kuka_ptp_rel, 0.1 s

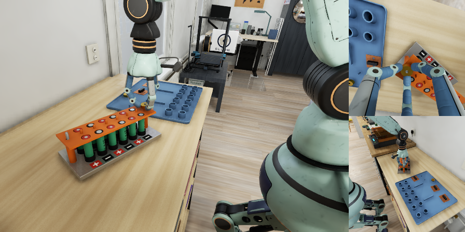R joints -6 12 110 -1 47 -73, 417 44 97, 0 0 -100, 19 98 0, 22, tips 0 -19 146, 17 9 146, -16 10 146. Torso joints 201. Base. Camera 168 508 353, 28 -83 -49, -93 -35 6

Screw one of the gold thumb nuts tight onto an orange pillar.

PTP_REL {A1 -0.12, A2 0.06, A3 -0.09, A4 -0.35, A5 0.02, A6 11.97}
GRIP(7.4)
